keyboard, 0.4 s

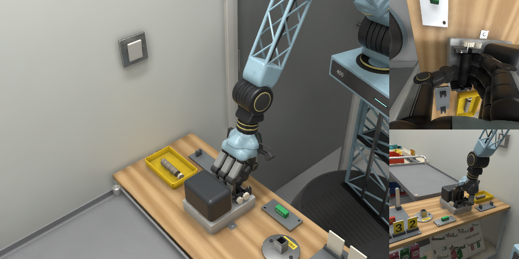R 66 919 940, -16 97 -16, -76 -22 -61, 20, tips 0 0 168, 30 44 179, 0 43 179, -30 45 179. Camera 975, -4 61 79, 100 7 0

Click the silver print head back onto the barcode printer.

> d5 r26 w3 q2 z2 thumb 0 -1 2
